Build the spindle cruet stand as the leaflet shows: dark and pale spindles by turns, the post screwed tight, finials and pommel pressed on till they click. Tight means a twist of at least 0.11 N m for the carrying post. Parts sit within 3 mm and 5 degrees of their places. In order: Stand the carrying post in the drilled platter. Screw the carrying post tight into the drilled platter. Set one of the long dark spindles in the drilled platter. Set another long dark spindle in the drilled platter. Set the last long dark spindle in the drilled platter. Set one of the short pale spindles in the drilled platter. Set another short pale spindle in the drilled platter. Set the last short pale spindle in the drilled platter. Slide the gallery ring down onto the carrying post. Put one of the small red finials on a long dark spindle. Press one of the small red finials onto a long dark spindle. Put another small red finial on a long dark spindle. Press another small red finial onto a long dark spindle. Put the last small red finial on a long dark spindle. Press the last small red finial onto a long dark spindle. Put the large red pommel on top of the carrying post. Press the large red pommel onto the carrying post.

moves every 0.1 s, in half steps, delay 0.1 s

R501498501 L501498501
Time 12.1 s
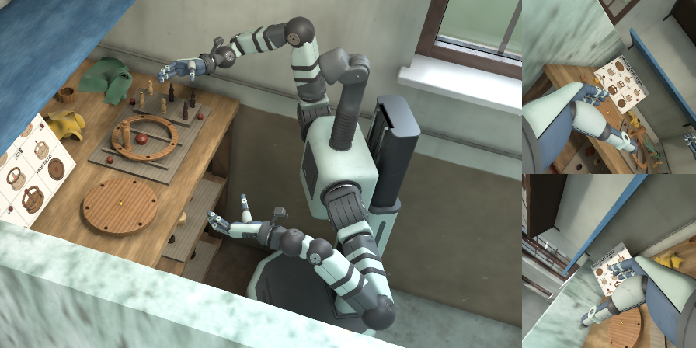C546 R469807639475488404403510523081t513490603i518589604m503590605r489590602e558779669 L511830537451490586585476546081t513510603i518411604m503411605r489410602e612861481

R501496501 L501496501
R501488501e499490501 L501488501e500488500
R503478503e497478500 L503476503e500478500
R503466503e497466500 L503466503e500466500
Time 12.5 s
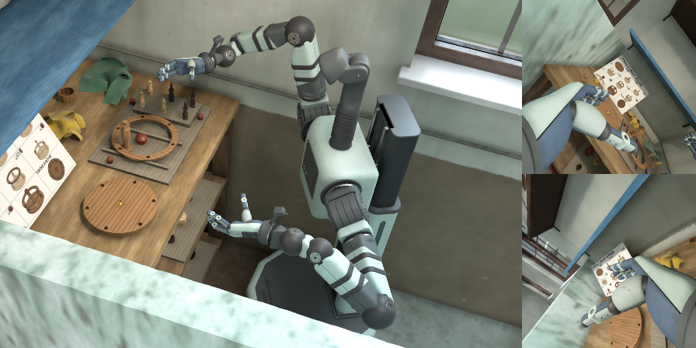C546 R469805639475489404403510523081t513490603i518589604m503590605r489590602e558777669 L511827537451489586585476546081t513510603i518411604m503411605r489410602e612858481

R503458503e499460499 L503458503e500460500
R503450500e501456499 L501450501e499452499
R501444501e504456498 L501444501e496448499
R501450501e501458499 L501450501e499452499
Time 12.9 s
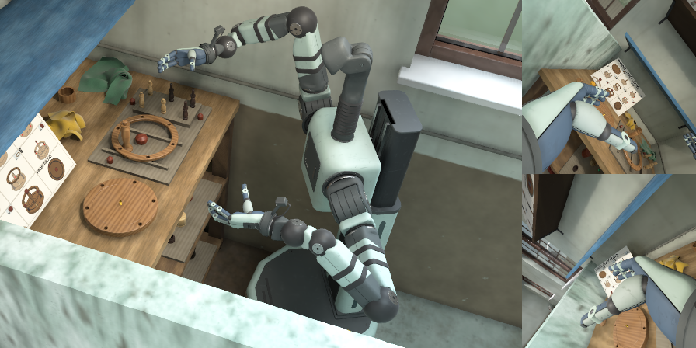C546 R469794639476489404403510523081t513490603i518589604m503590605r489590602e559768668 L511817537451490586585476546081t513510603i518411604m503411605r489410602e612848481

R503456503e499458499 L503456503e500456500
R503458503e497458500 L501458501e500458500
R501456501e499458501 L501456501e500456500
R501460501e497458500 L501458501e500458500
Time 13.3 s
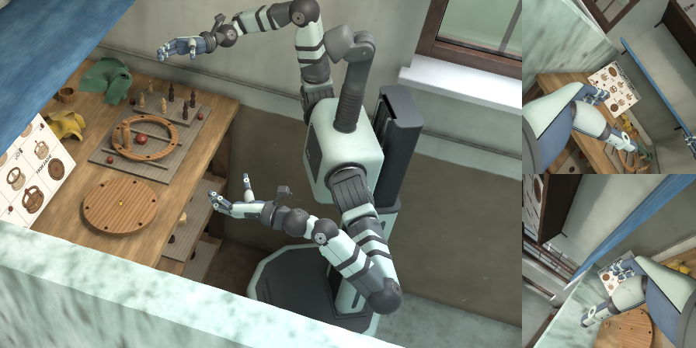C546 R469785639476489404403510523081t513490603i518589604m503590605r489590602e559759668 L511807537451490586585476546081t513510603i518411604m503411605r489410602e612839481

R503458503e497458500 L503458503e500458500
R503456503e497458500 L503456503e500456500
R503454503e500458500 L503454503e500456500
R501460501e497460500 L501458501e500460500
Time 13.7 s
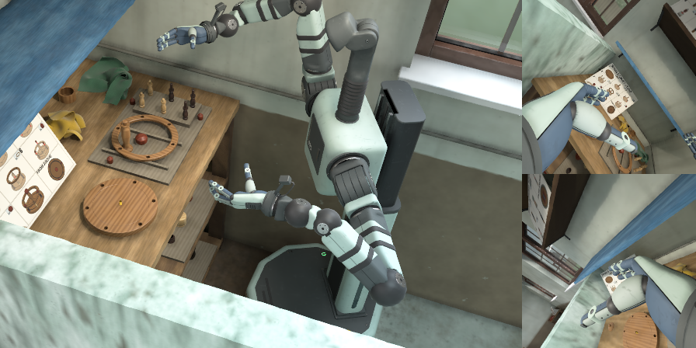C546 R469776639476489404403510523081t513490603i518589604m503590605r489590602e559749668 L511798537451490586585476546081t513510603i518411604m503411605r489410602e612830481

R501460501e497460500 L501460501e500460500
R501460501e497460500 L501460501e500460500
R503456503e500458500 L503456503e500458500
R503456503e499458501 L503454503e500456500
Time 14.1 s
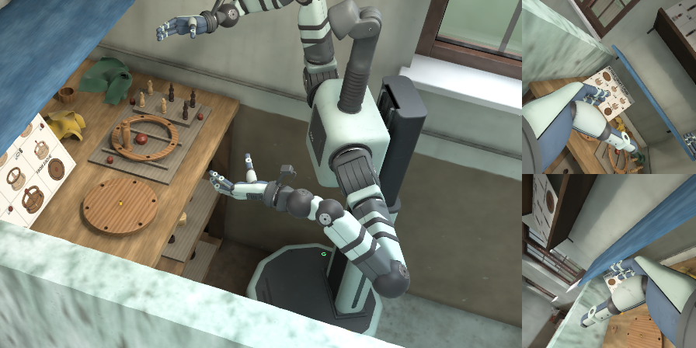C546 R469767639475489404403510523081t513490603i518589604m503590605r489590602e559741668 L511790537451489586585476546081t513510603i518411604m503411605r489410602e612821481

R503456503e497458500 L503454503e500456500
R503456503e497458500 L501456501e500456500
R501460501e497458500 L501460501e500458500
R501466501e493460502 L501464501e501462501
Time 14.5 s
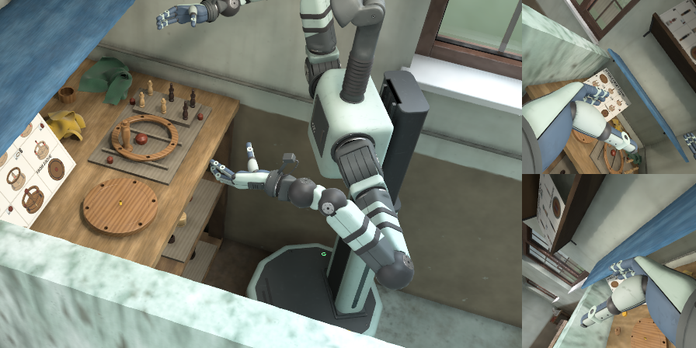C546 R469758639475489404403510523081t513490603i518589604m503590605r489590602e559731668 L511780537451490586585476546081t513510603i518411604m503411605r489410602e612812481

R503476503e492466503 L503474503e504470501
R503486503e494482503 L503486503
hold
hold
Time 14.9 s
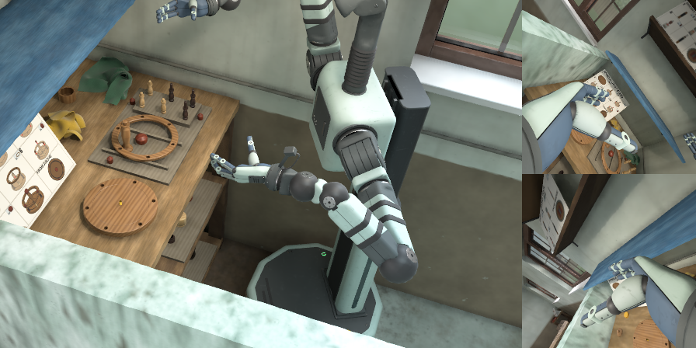C546 R469755639475489404403510523081t513490603i518589604m503590605r489590602e558727669 L511777537451490586585476546081t513510603i518411604m503411605r489410602e613808482

B500501501
B503505509
B509512523
B514521539
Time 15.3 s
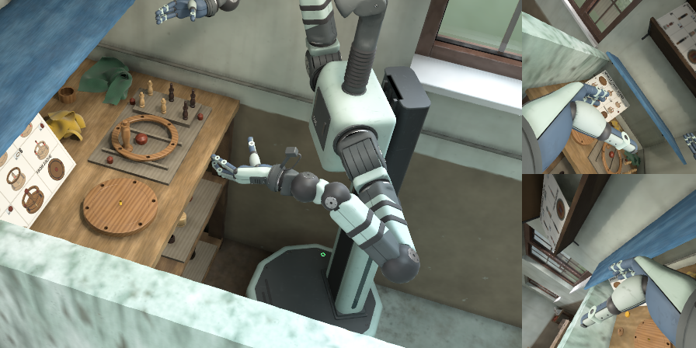C546 R468755634478488403403510520081t513490603i518589604m503590605r489590602e555727665 L513777534448490585584476549081t513510603i518411604m503411605r489410602e615808479

B519530554
B522536564
B524539569
B524540570
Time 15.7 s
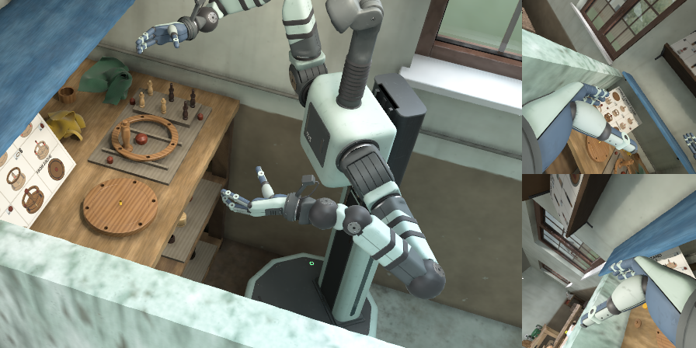C546 R459755591496489401401510503081t513490603i518589604m503590605r489590602e540727639 L521777500434490574574475563081t513510603i518411604m503411605r489410602e632808467

B522538567
B520533559
B516526547
B511517532
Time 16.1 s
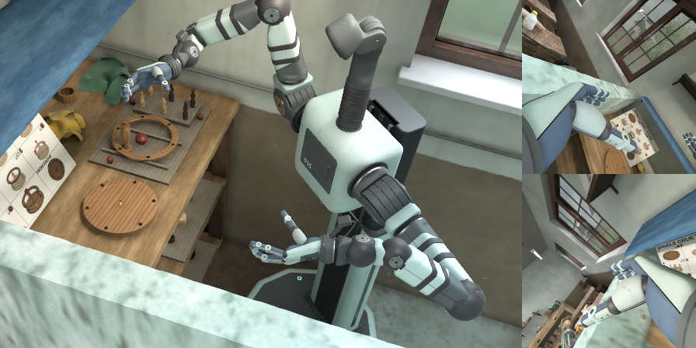C546 R459755550513489402402510485081t513490603i518589604m503590605r489590602e531727612 L537777471422489561562476575081t513510603i518411604m503411605r489410602e651808458

B505508515
hold
hold
hold
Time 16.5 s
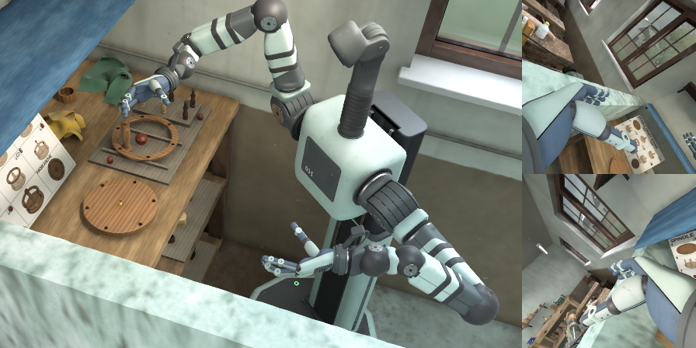C546 R459755546516488402402510483081t513490603i518589604m503590605r489590602e530727608 L539777469420490560560476576081t513510603i518411604m503411605r489410602e654808457

hold
hold
hold
hold
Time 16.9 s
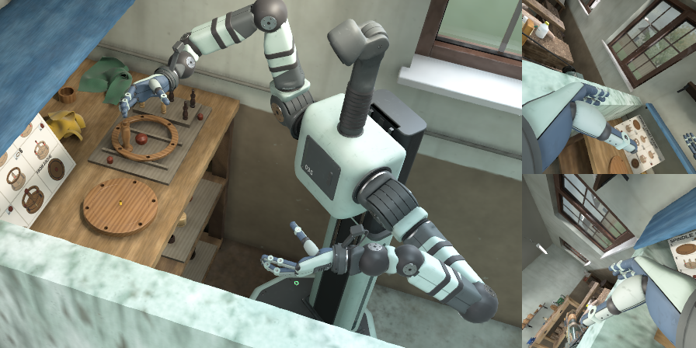C546 R460755544516489402402510483081t513490603i518589604m503590605r489590602e530727608 L539777468420489559560476576081t513510603i518411604m503411605r489410602e654808458

hold
hold
hold
hold
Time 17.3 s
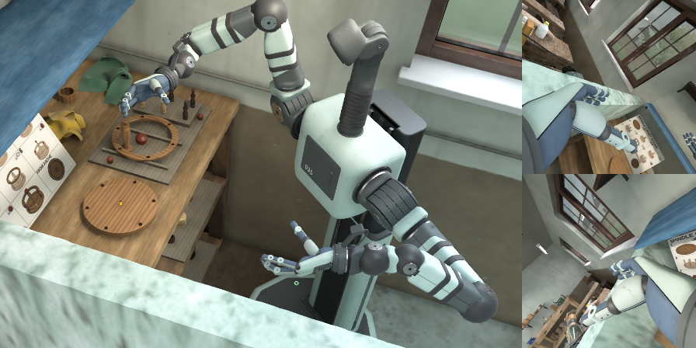C546 R460755545516489402402510483081t513490603i518589604m503590605r489590602e530727608 L539777468420490559560476576081t513510603i518411604m503411605r489410602e654808458

Ri501500500r500487501
Ri502500500m501500500r500463494
Rm502500500r502448471
Rr502460456
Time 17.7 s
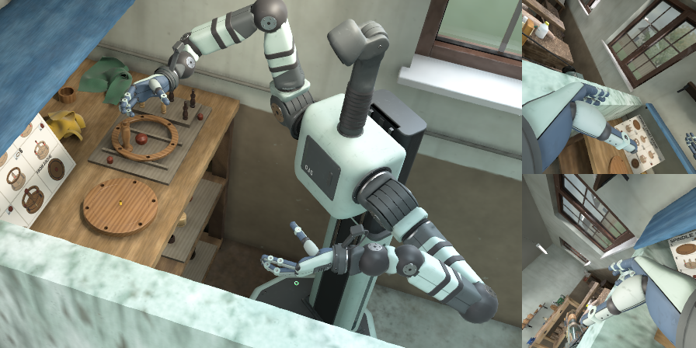C546 R460755545516489402402510483081t513490603i519589604m504590605r489551594e530727608 L539777468420490559560476576081t513510603i518411604m503411605r489410602e654808457

Rr502484464
Rr501497484
Rr500499494
R500500503t500501500i500496501m500499500r500500496
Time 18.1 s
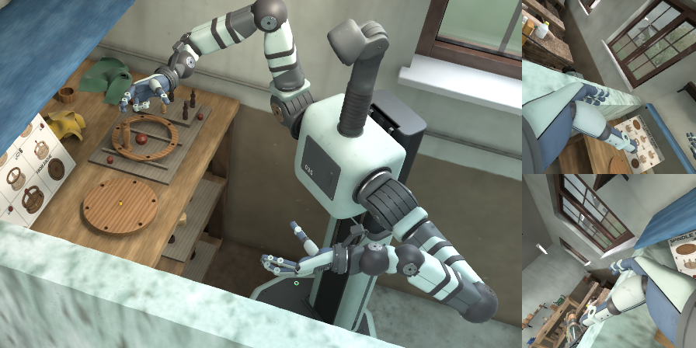C546 R460755545516489402402510483081t513489603i520589604m505590605r492533559e530727608 L539777468420490559560476576081t513510603i518411604m503411605r489410602e654808457

R490510505506500500500t500504501i500493501m500496500
R478524509513502501500t500507501i500490501m500492500
R465540517521506500500t500509501i500490500m500490500
R459550524528508499500t500511500i500490500m500489500
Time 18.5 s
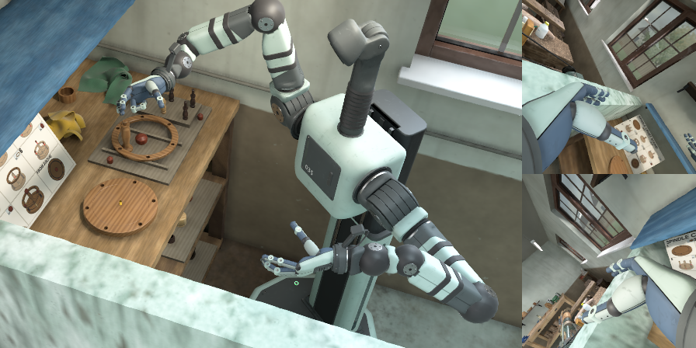C546 R455760546514497401402511486071t513497604i520578606m505582605r492534555e527728606 L539777468420490559560476576081t513510603i518411604m503411605r489410602e654808457

R459554533532512497500t500511500i500490500m500489500e487506472
R464556540534514499500t500511500i500496500m500489500e489506452
R471556547535514500500t500505500i500496500m500495500e491508454
R474560555537512498500i500499500m500499500e490508469
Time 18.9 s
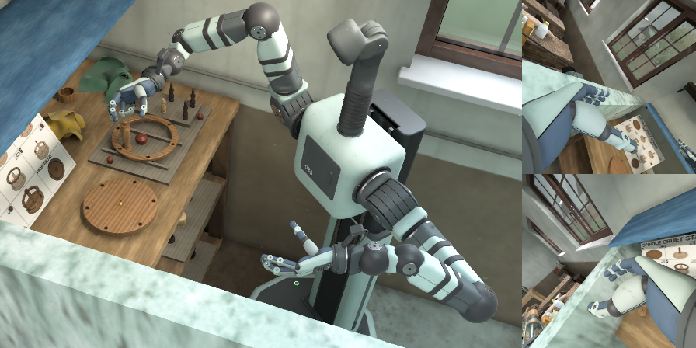C546 R447773554505522403401515498048t513509605i520570606m505569605r492534555e525729599 L539777468420490559560476576081t513510603i518411604m503411605r489410602e654808458

R477562566538510497500t500513499i500492499m500495499r500500499
R481564577538506497500t500502500i500499500m500498500r500499500
R484564583537504498500
R487564586537504498500r500500501
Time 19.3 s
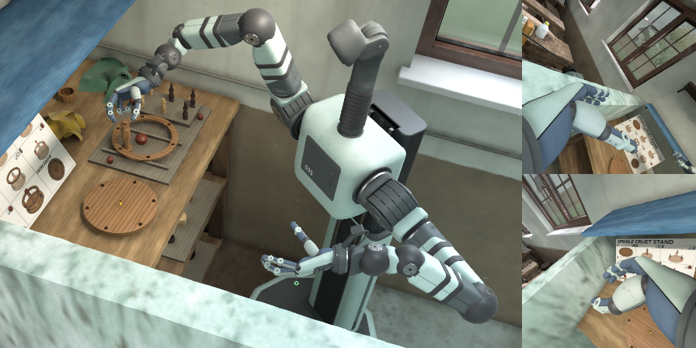C546 R442788569501548412401516507041t513513604i520567605m505567605r492533555e521731598 L539777468420490559560476576081t513510603i518411604m503411605r489410602e654808457

R488566584538504497500
R489564583537502498500
R489566583537502498500
R488566584537504498500
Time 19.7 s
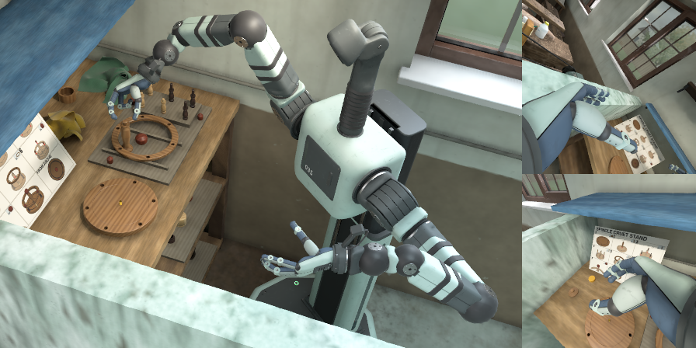C546 R439803587500570428402514513044t513511605i520568606m505567605r492534556e515734598 L539777468420490559560476576081t513510603i518411604m503411605r489410602e654808457

R488566584538504497500e463526485
R488566584537504498500e464526489
R489566583537504498500e464526494
R489566583537504498500
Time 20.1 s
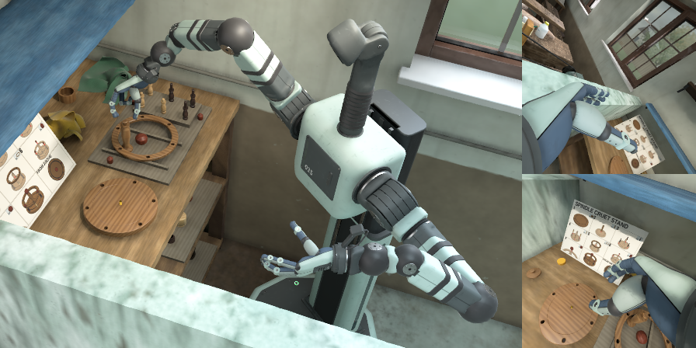C546 R436818606500587450403511520044t513511605i520568606m505567605r492534556e508739596 L539777468420490559560476576081t513510603i518411604m503411605r489410602e654808457

R489566583538502500500
R489566583537502498500
R489566580537504498500
R489564577535504500500
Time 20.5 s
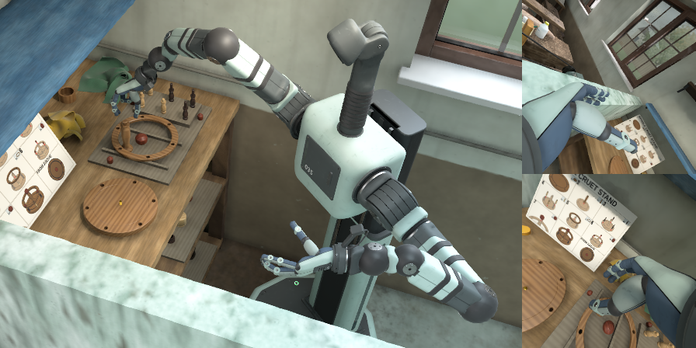C546 R434833624500597476403506524044t513511605i520568606m505568605r492534556e499747595 L539777468420490559560476576081t513510603i518411604m503411605r489410602e654808458

R492558568533504500500
R494550560527502500500
R495538547521502500500
R496528537517502499500
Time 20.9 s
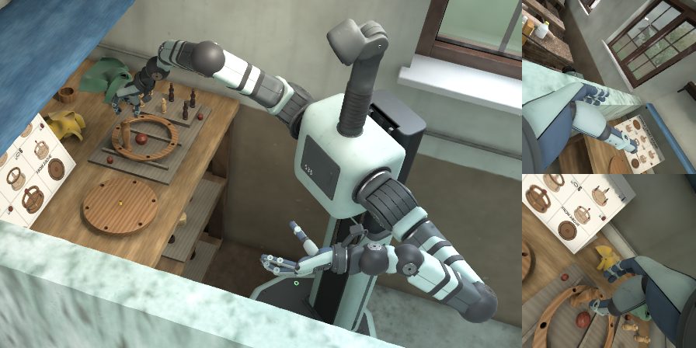C546 R432844638500600496404501526044t513511605i520568606m505568605r492534556e492756594 L539777468420490559560476576081t513510603i518411604m503411605r489410602e654808458

R500516521
R500506508504500501500
R501500501501500501500
hold
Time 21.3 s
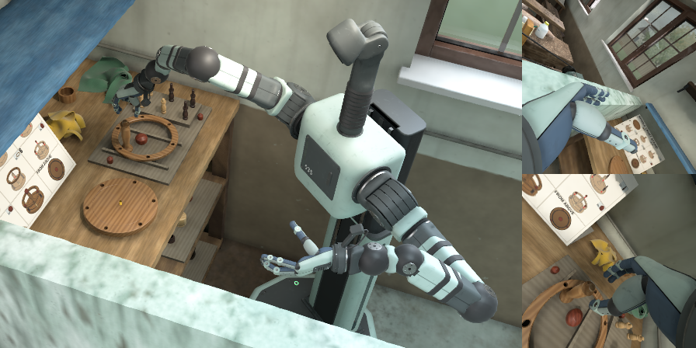C546 R431846640500600500404500527044t513511605i520568606m505568605r492534556e491759593 L539777468420490559560476576081t513510603i518411604m503411605r489410602e654808458

hold
hold
R501498501
hold
R503498503
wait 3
R496514502
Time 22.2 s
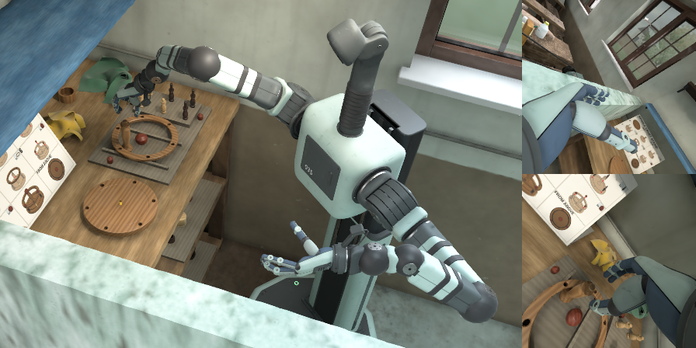C546 R431846640500600500404500527044t513511605i520568606m505568605r492534556e491758593 L539777468420490559560476576081t513510603i518411604m503411605r489410602e654808458

R489532500
R489544500
R490548502e479540502
R494548500
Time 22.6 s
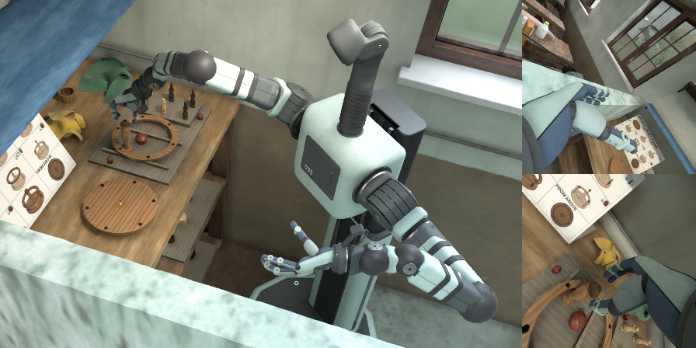C546 R429855640500600500404500527044t513511605i520568606m505568605r492534556e487765594 L539777468420490559560476576081t513510603i518411604m503411605r489410602e654808458

R499544501
R501538501
R501532501
R503526500
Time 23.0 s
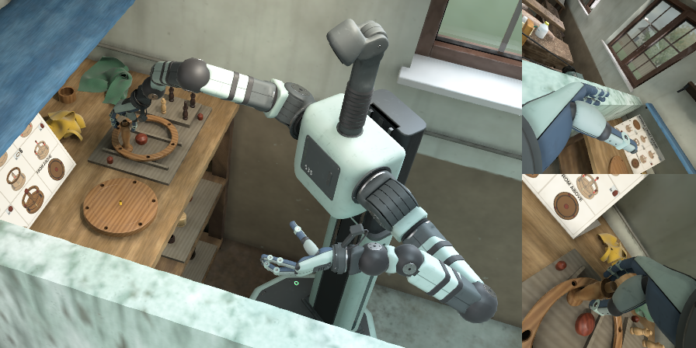C546 R429863640500600500404500527044t513511605i520568606m505568605r492534556e485771595 L539777468420490559560476576081t513510603i518411604m503411605r489410602e654808458

R501518501
hold
hold
hold
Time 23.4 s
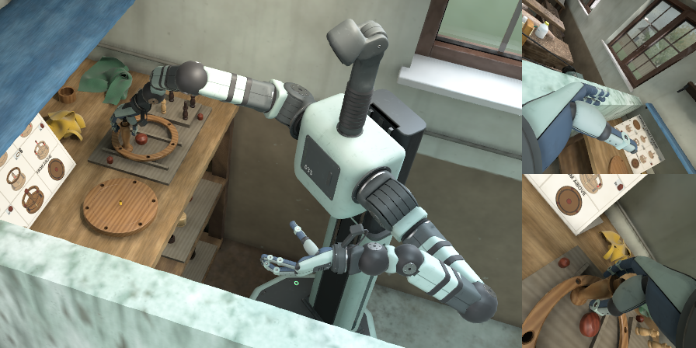C546 R429866640500600500404500527044t513511605i520568606m505568605r492534556e484772595 L539777468420490559560476576081t513510603i518411604m503411605r489410602e654808458

Rt500504500i500496500m500496500
Rt500506500i500495500m500495500
Ri500495500m500495500
Rt500505500i500495500m500495500
Rt500504500i500494500m500495500
